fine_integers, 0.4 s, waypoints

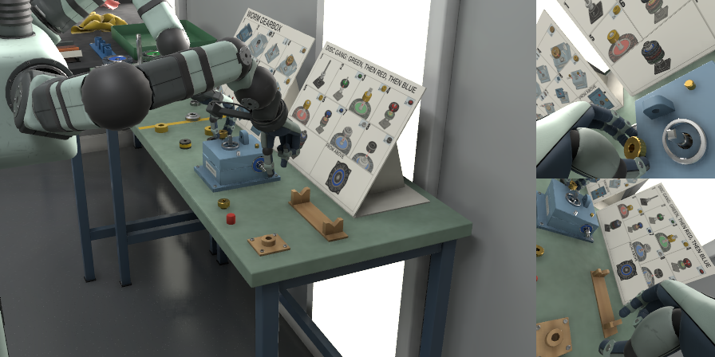R 449 -312 172, 0 -1 -100, 82 58 0, 20, tips 13 16 105, 13 62 105, 5 37 62, -9 34 55. L 486 83 94, 0 0 -100, -87 -50 0, 22, tips 13 -21 104, 20 -56 105, 5 -56 105, -8 -34 55. Base. Camera -52 -1400 695, 37 83 -42, 92 -40 1
44918,-31163,17167,14471,27880,-90,2049,1252,1634,10458,1290,6210,10528,543,3675,6200,-858,3408,5505,48646,8339,9379,27167,-15683,-14,2245,1271,-2122,10449,1985,-5633,10523,500,-5619,10523,-810,-3401,5497,0,0,0

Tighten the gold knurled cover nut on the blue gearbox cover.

44923,-31187,17162,14472,27877,-79,2041,1250,1591,10464,1281,6251,10530,541,3677,6211,-859,3404,5426,48652,8272,9371,26873,-16156,67,471,1466,-3776,9930,1864,-4830,10307,536,-4748,10241,-808,-3407,5061,-6,3,0
